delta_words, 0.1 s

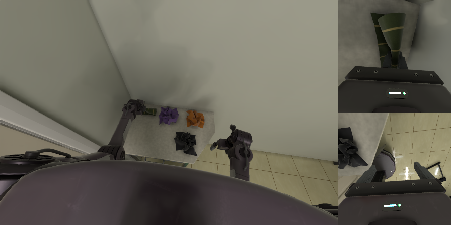R 319 693 175, 0 100 0, 99 0 -15, 110. L -211 773 526, 7 90 44, 14 -45 88, 16. Base. Head 9 57. Camera 1598, 0 84 54, 100 0 0

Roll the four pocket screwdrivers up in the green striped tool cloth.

R right 0 tipaway 0 L down 1 away 4 tipaway 4 close 8 B500500500
